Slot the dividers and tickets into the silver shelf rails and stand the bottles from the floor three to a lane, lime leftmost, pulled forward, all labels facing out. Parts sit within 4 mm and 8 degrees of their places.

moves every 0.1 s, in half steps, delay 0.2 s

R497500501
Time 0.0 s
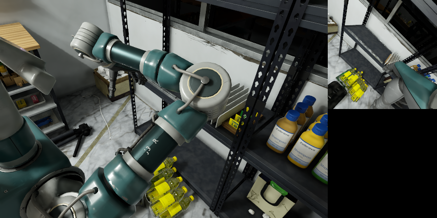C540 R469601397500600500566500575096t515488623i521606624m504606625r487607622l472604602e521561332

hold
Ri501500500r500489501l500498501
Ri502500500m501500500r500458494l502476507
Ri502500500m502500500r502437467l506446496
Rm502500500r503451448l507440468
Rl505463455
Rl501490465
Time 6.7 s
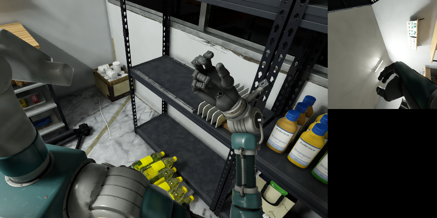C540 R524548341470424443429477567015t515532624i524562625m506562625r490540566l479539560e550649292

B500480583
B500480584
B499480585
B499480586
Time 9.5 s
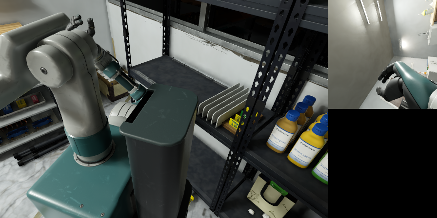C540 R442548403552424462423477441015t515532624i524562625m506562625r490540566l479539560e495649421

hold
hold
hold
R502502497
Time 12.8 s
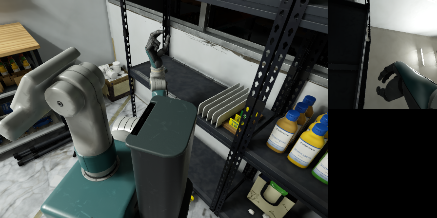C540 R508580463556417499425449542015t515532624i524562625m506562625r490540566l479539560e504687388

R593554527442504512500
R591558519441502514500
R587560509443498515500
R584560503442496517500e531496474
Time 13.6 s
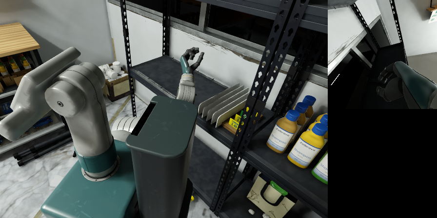C540 R546604473570451553434485573015t515532624i524562625m506562625r490540566l479539560e511689376

R569550494447494531500e565456508
R563546491449496535500
R555540488452498539500
R548536486454500543500
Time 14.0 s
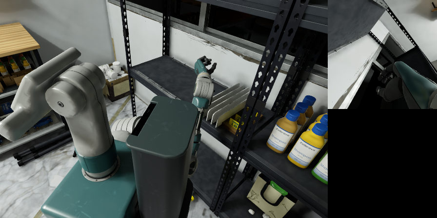C540 R563618473573491568432500573015t515532624i524562625m506562625r490540566l479539560e524682375

R539530485461500542500
R530524485467502541500
R521518484473504535500e525464521
R513512486478504529500
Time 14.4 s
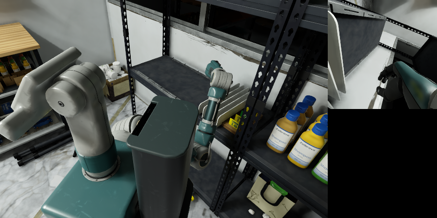C540 R575629470566540564430501571015t515532624i524562625m506562625r490540566l479539560e538668379

R508508491485502521500
R505502491491502516500
R501500494495502509500
hold
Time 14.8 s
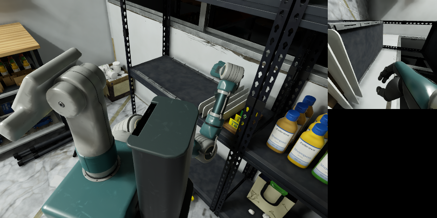C540 R577632467556561555431497573015t515532624i524562625m506562625r490540566l479539560e541663381

hold
hold
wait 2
R496498502
hold
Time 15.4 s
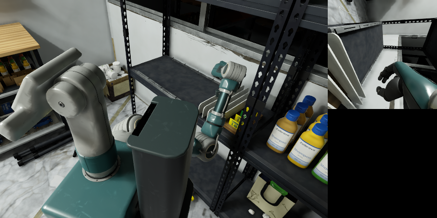C540 R578632467555564554432497573015t515532624i524562625m506562625r490540566l479539560e542663381

hold
hold
R491508507492500509500
R487518514484500519500
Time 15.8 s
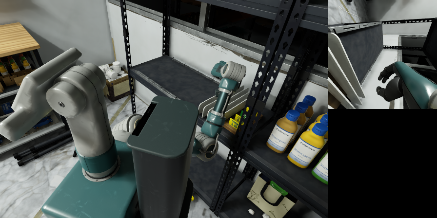C540 R577632467555564554432497573015t515532624i524562625m506562625r490540566l479539560e542663382

R490524506485500526500
R494526494488502528500
R499540495492502521500
R502552501
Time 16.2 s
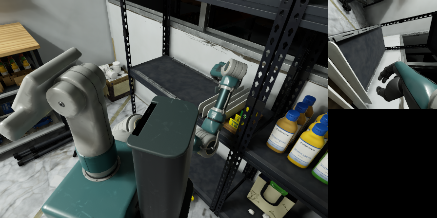C540 R575638468543577547433492574015t515532624i524562625m506562625r490540566l479539560e542660384

R502546504499500502500
R501528503
R499516502
R500508500
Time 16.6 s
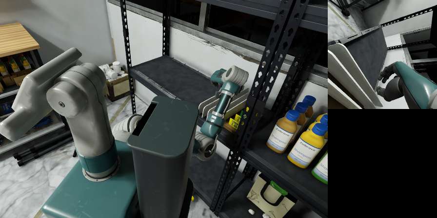C540 R576647469540580545434490574015t515532624i524562625m506562625r490540566l479539560e540664383

hold
hold
hold
R498526499e487514499
R499552497e479528492
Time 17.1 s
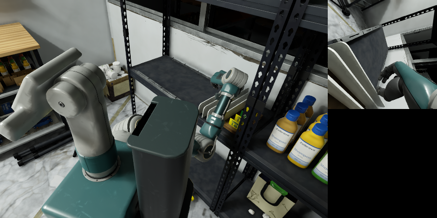C540 R576649469540580545434490574015t515532624i524562625m506562625r490540566l479539560e539665383

R499556497498502499500e479530488
R498544496t500502500i500498500m500497500
R497524498500500500500t500504500i500496500m500495500
Rm500495500
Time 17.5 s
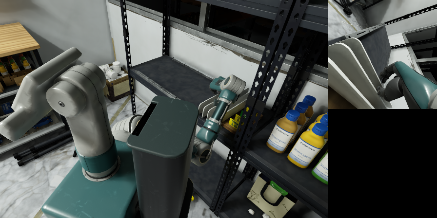C540 R577658469540580545435491575015t515532624i524562625m506562625r490540566l479539560e536669381

Rt500503501i500496501m500495500
Rt500503501i500496501m500495500
Rt500504500i500495500m500495500
Rt500504500i500493499m500498500
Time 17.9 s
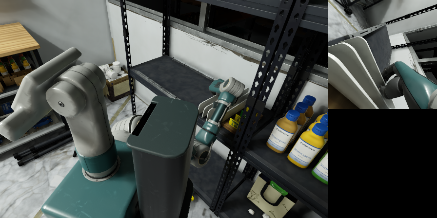C540 R576661469540580545435491575004t515537625i524557626m506555626r490540566l479539560e535671380

Rt501507497i499496498m500497498r500501499l500500499
R497494501t502514495i498495497m500494496r500500497l500500497
R497472501t502519492i498493496m499492495
R493448505t502517493r500500497l500500497
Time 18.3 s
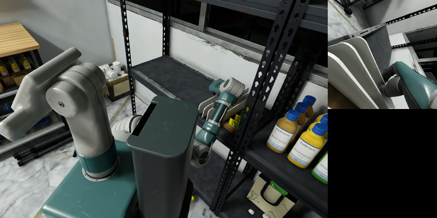C540 R576660469540580545435491575000t515539624i523554625m506554625r490540565l479539558e535671380

R470448531r500500497
R442464563t502516494i498492497m500491496r500500497l501501498
R424486583r500500497l501501498
R417502590e467494557
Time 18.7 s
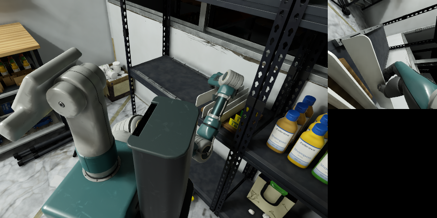C540 R571651476540580545434491575000t515540624i524554625m506554625r491540561l479540555e537666386

R417506595r500500497l500500498
R417502595
R419496594501496498500r499501498l500500498
R419490594
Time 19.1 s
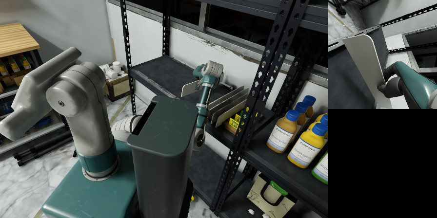C540 R553652497540580544435491575000t515539624i523554625m507553625r491540558l479540553e530663398

R418484596502498501500
R417484595502498501500r500501499l500501499
R416484592
R414484591
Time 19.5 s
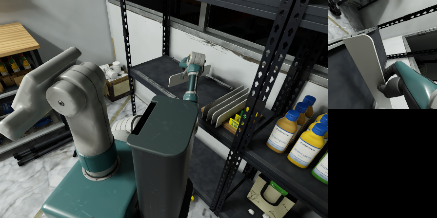C540 R536650518539580545433491574000t515539624i523554625m507553625r490541557l479540551e524654412

R413486590t501516494r500502499l500501500
R415492589
R422502582
R431510571
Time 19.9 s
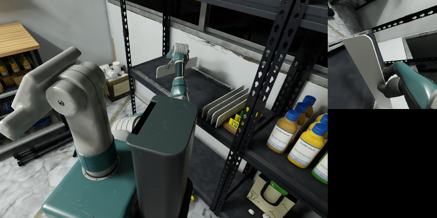C540 R518648539539580545433492574000t515539624i523554625m507553625r490543556l478542551e515640425

R453516549
R474516529
R488520512
R495518501
